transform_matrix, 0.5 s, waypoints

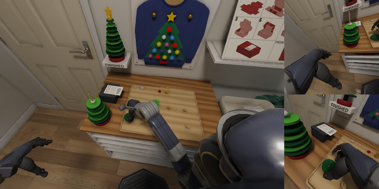R 461 -85 67, 10 38 -92, 97 -26 0, 51, tips 15 1 124, 15 92 125, 7 43 74, -10 40 66, -21 39 59. L 332 272 167, 0 -26 -97, -100 0 0, 96, tips 15 12 123, 21 -106 124, 4 -106 125, -13 -107 122, -28 -104 102. Base. Head -22 50. Camera 103 -28 655, 60 -24 -77, -37 -93 0
right matrix: 0.236 0.966 0.102 0.461 0.888 -0.257 0.380 -0.085 0.394 0.001 -0.919 0.067; gripper: 0.051; thumb: 0.015 0.001 0.124; index: 0.015 0.092 0.125; middle: 0.007 0.043 0.074; ring: -0.010 0.040 0.066; little: -0.021 0.039 0.059
left matrix: -0.002 -1.000 -0.003 0.332 -0.966 0.003 -0.258 0.272 0.258 0.002 -0.966 0.167; gripper: 0.096; thumb: 0.015 0.012 0.123; index: 0.021 -0.106 0.124; middle: 0.004 -0.106 0.125; ring: -0.013 -0.107 0.122; little: -0.028 -0.104 0.102
base: 0.000 0.000 0.000
head: -0.384 0.872

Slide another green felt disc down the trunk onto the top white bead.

right matrix: 0.234 0.967 0.103 0.456 0.889 -0.256 0.379 -0.090 0.393 0.003 -0.920 0.040
left matrix: -0.002 -1.000 -0.002 0.332 -0.966 0.003 -0.258 0.272 0.258 0.001 -0.966 0.167
